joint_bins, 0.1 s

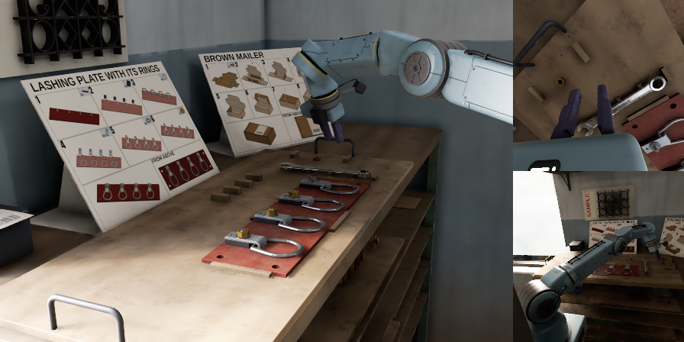R joints 33 73 6 25 -59 98 -120, 640 -452 907, -18 -35 -92, -89 46 0, 26. Torso joints 494. Base. Camera 256 816 1187, 41 -87 -26, -91 -42 -2

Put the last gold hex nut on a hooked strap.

125 135 124 120 121 109 117 92 128 128 128 128
